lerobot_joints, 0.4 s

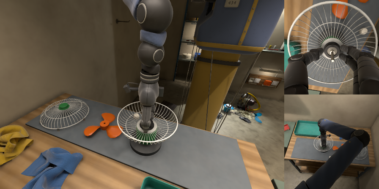R joints 97 39 -121 97 -64 3 -49, 776 -271 135, -2 1 -100, -96 -29 1, 50, tips 0 -37 177, 15 36 178, -15 35 178. Torso joints 862. Base. Camera 1147 -139 490, -79 -34 -51, -41 91 4
{"j1.pos": 97.1, "j2.pos": 38.8, "j3.pos": -120.5, "j4.pos": 96.9, "j5.pos": -63.7, "j6.pos": 3.2, "j7.pos": -49.4, "grip.pos": 33, "thumb_x.pos": 0.0, "thumb_y.pos": -36.9, "thumb_z.pos": 177.1, "index_x.pos": 15.2, "index_y.pos": 35.7, "index_z.pos": 178.3, "middle_x.pos": -15.2, "middle_y.pos": 35.2, "middle_z.pos": 178.2, "t1.pos": 862.2, "forward.pos": 0.0, "left.pos": 0.0, "turn_left.pos": 0.0}

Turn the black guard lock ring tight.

{"j1.pos": 100.2, "j2.pos": 37.1, "j3.pos": -126.1, "j4.pos": 97.5, "j5.pos": -59.6, "j6.pos": 4.9, "j7.pos": -93.6, "grip.pos": 33, "thumb_x.pos": 0.0, "thumb_y.pos": -36.1, "thumb_z.pos": 177.1, "index_x.pos": 15.2, "index_y.pos": 35.4, "index_z.pos": 178.3, "middle_x.pos": -15.2, "middle_y.pos": 35.6, "middle_z.pos": 178.2, "t1.pos": 864.6, "forward.pos": 0.0, "left.pos": 0.0, "turn_left.pos": 0.0}
